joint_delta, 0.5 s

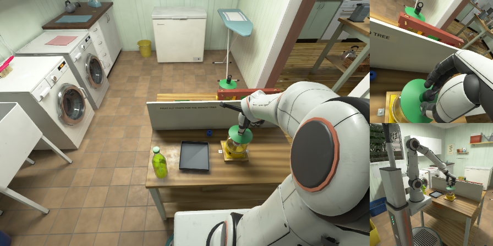R joints 15 -3 134 -42 20 45, 529 -146 211, 0 0 -100, 84 -54 0, 33, tips 21 39 176, 34 94 178, 9 94 178, -14 57 94, -30 55 84. Torso joints 526. Base. Camera 20 153 827, 67 -3 -74, -4 -100 0

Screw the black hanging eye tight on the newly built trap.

R522498503629464341485t500507500i500490500m500491500r500501500l501500500 B500500500
